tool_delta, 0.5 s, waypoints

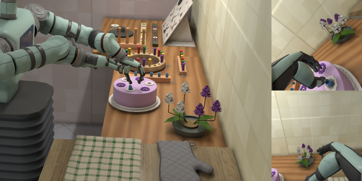R -72 574 1451, 37 64 67, 91 -12 -40, 81, tips 13 -10 103, 18 89 104, 3 90 105. L 27 733 1720, 14 99 2, -98 14 -12, 22, tips 13 -22 104, 20 -57 105, 5 -57 105. Base. Camera 857, 2 41 91, 100 -4 0

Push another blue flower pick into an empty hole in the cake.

R500500500500500500500 L426488491504499490502t500501500i500499500m500499500
